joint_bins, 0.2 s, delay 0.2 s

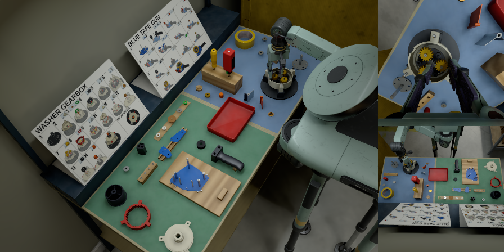R joints 111 108 -70 106 -67 103 -129, 485 -354 100, 0 0 -100, 76 65 0, 38. Torso joints 571. Base. Camera 39 795 1343, 40 -45 -80, -82 -56 -10

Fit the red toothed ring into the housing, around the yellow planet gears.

127 131 132 134 134 128 138 167 128 128 128 128
